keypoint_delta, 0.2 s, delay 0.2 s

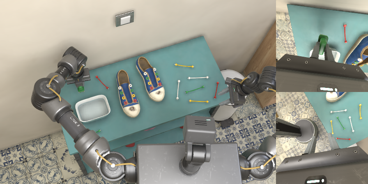R 433 1669 668, -50 87 -1, -2 0 100, 40. L -234 1763 773, -1 100 1, 98 1 22, 17. Base. Camera 2674, 3 92 38, 100 -3 0

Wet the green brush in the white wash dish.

R500500500 L524484459485501485519501516 B500500500
